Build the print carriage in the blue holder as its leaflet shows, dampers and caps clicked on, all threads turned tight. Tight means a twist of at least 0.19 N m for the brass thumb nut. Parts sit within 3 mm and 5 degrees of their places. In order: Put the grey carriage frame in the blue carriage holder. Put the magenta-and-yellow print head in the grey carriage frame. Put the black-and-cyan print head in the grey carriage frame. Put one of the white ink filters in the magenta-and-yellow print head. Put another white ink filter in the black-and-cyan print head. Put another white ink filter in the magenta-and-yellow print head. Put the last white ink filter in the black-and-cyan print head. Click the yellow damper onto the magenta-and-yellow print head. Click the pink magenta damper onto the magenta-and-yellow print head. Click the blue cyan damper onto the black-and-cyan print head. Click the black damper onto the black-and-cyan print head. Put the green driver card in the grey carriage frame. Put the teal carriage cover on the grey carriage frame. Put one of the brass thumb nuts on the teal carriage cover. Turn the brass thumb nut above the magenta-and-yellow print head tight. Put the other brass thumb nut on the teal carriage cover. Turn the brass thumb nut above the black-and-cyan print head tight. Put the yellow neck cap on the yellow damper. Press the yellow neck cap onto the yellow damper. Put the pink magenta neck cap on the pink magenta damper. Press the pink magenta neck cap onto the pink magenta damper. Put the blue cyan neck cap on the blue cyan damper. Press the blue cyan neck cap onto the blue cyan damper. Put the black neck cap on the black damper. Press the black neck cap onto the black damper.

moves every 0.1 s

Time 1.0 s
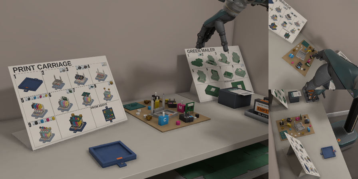C515 R572527506501600500437500578096t515488623i521606624m504606625r487607622l472604602e660492527

R500500498
B502502502
B507509508
B514518517
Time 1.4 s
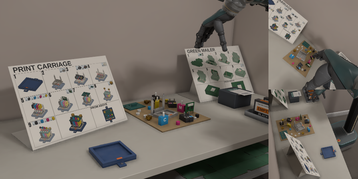C515 R570527505500600500436500577096t515488623i521606624m504606625r487607622l472604602e657492527

B521528525
B527536533
R498500498 B531544539
B535549544
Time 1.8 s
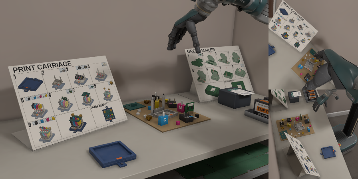C515 R540527493501600500429501570096t515488623i521606624m504606625r487607622l472604602e629492525

B537552547
B539554549
B539555549
B538555548
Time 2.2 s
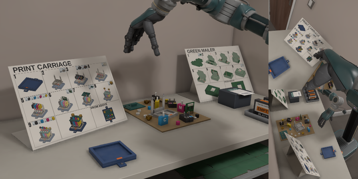C515 R502527471501600500419501559096t515488623i521606624m504606625r487607622l472604602e586492516

B536552546
B534547543
B530541538
B525534532
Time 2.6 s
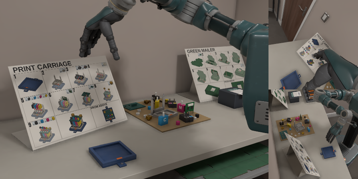C515 R472527448501600500413501549096t515488623i521606624m504606625r487607622l472604602e549492503

B519527524
B513518516
B507508508
hold
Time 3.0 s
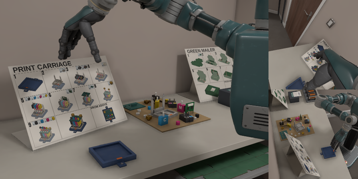C515 R463527439501600500411500545096t515488623i521606624m504606625r487607622l472604602e534492496

hold
hold
hold
hold
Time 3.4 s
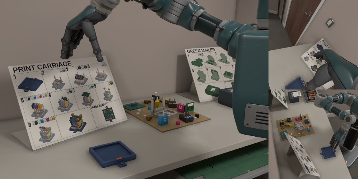C515 R464527441500600500411500545096t515488623i521606624m504606625r487607622l472604602e535492496

hold
hold
hold
hold
Rm500497500
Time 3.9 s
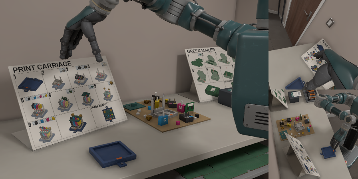C515 R464527441501600500411500545096t515488623i521606624m504606625r487607622l472604602e534492496

Ri498500500m500480498r500487501l500497502
Ri496500500m500453483r500460494l502476507
Ri495500500m502444459r502439468l506444494
Rm503461454r503449451l507439465
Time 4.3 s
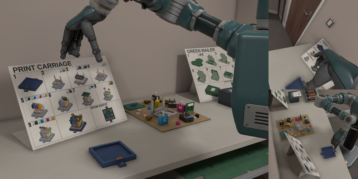C515 R464527440501600500411500545079t515488623i517606624m504559608r487564614l474576609e534492496

Ri498500500m502485467r502476453l504462454
Rr501496474l501490464
Rl500500488
Rr500500498l501500497
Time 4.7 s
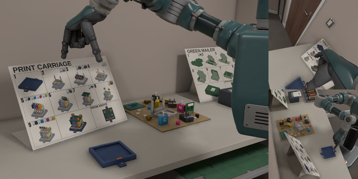C515 R464527440501600500411500545072t515488623i516605624m506544575r490541567l478538562e534492496

R501500498r500500499l501500498
R501502495497500500500l501500498
R502504491493501499500l501501499
R502506487488501498500l500501499
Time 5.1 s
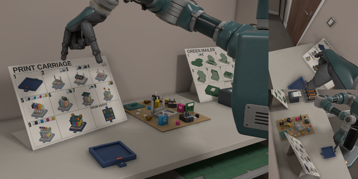C515 R464528439501600495411503545072t515488623i515605624m506544575r490540566l479538561e534494497

R503507483483502498500
R505508479478503497500e501517509
R507506475473505495500e502518510
R509503472469506493500e502523511
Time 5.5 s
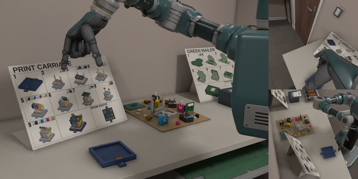C515 R466531429504593465414521546072t515488623i515605624m506544575r490540566l479539560e534500500

R509499471465508492500e503530513
R510494471460510489500e505534514
R511487473456512486500e508535515
R510479478454513483500
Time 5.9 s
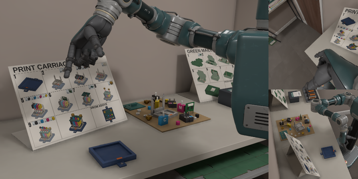C515 R470527416507558419426557535072t515488623i515606624m506544575r490540566l479539560e537513506

R508471486451515479500
R506464496448516474500
R503459508446516470500
R499458522444516467500
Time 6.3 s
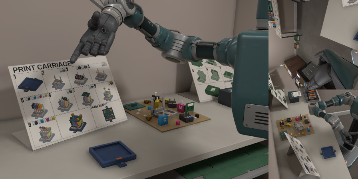C515 R472510413492487401457590491072t515488623i515606624m506544575r490540566l479539560e543530511

R494459538442515464500
R491464553441513461500
R489472567439511459500
R488483578437509458500
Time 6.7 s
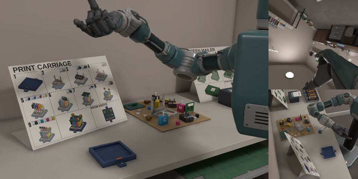C515 R467492436449432447494564424072t515488623i515606624m506544575r490540566l479539560e556547515

R489496587436506459500
R492507595434505461500
R496517600432505464500
R502528599431505467500
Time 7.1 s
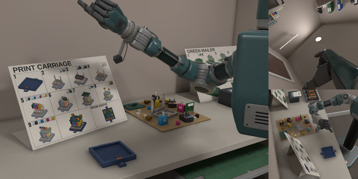C515 R462495479412455513499473404072t515488623i515606624m506544575r490540566l479539560e574560517

R508540594431505470500
R514545584435506474500
R517542571444509479500
R517534557455510483500e521509496
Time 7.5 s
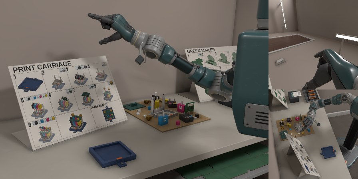C515 R468515517408517535470411465072t515488623i515606624m506544575r490540566l479539560e591567515

R518530545463509484500e514508495
R522535541468510481500e515505496
R529544541474512478500e520501498
R536549541479514476500e523498500
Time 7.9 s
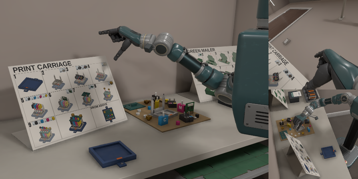C515 R478532535423556530446417515072t515488623i515606624m506544575r490540566l479539560e598569514

R541549537483514475500e524495501
R543545530485513476500e522493501
R544540522486512477500e521492501
R544534516487511478500e519492501
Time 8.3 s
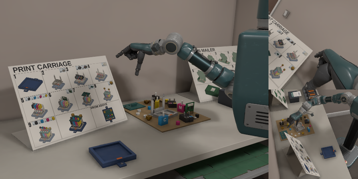C515 R497553549452585524428447544072t515488623i515606624m506544575r490540566l479539560e608567514

R543529511488509480500e516492501
R541524507489508481500e515492501
R538520504490507483500e513491502
R534515502491506485500e512492501
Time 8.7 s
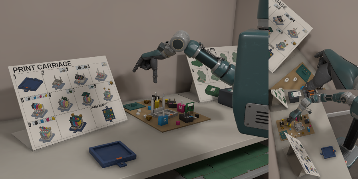C515 R516565552479597513424476560072t515488623i515606624m506544575r490540566l479539560e615563514

R530512499492504487500e510493501
R526508498493503489500e508494501
R521505497495503491500
R517503498496502493500
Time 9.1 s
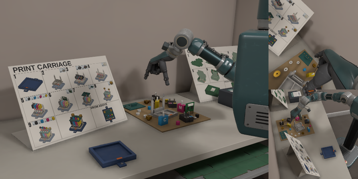C515 R528569551495600503425495566072t515488623i515606624m506544575r490540566l479539560e619561514

R512502498497501495500
R507501498
R502500498500501499500
hold
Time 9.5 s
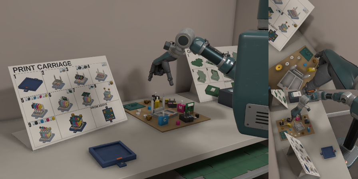C515 R531570551500600500426500567072t515488623i515606624m506544575r490540566l479539560e620560514

hold
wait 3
R501499498
R501498497
hold
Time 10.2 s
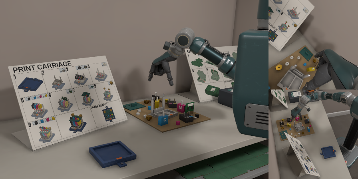C515 R531570551500600500426500567072t515488623i515606624m506544575r490540566l479539560e620560514

hold
hold
R500498499t500505501i500495501
R500497499t500511501i500490501
R500495498t500512501i500489501
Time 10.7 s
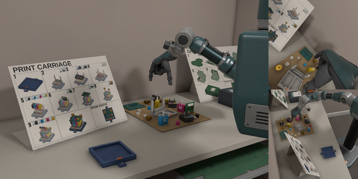C515 R531569551500600500426500567060t515496624i516597625m506544575r490540566l479539560e620559514

R501495498t500513500i500487500
R500497498501500499500t500512500i500487500
R499502499t500513500i500487500
R498507499501500498500t500513500i500487500
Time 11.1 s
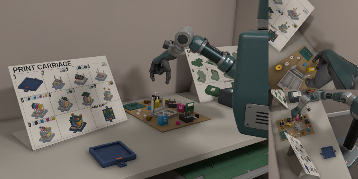C515 R531569550501600501426500567037t515511624i516582625m506544575r490540566l479539560e619559515

R498511498502501497500t500512500i500487500
R498513498502501496500t500510500i500488500
R498515498502501496500t500509500i500490500
R498517498503501496500t500509500i500496500
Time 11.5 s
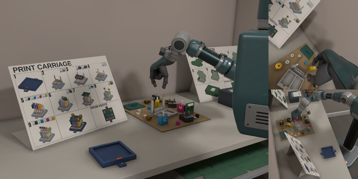C515 R530575550507600503427503568017t515523624i516567625m506544575r490540566l479539560e619559515

R498519498503502496500t500503500i499497500
R498519498503502496500t500504500
R498518498503501495500t500510497i501488497m500500499r500500499l500500499
R499517498503501495500t500502500i500499500m500499500r500499500l501500500
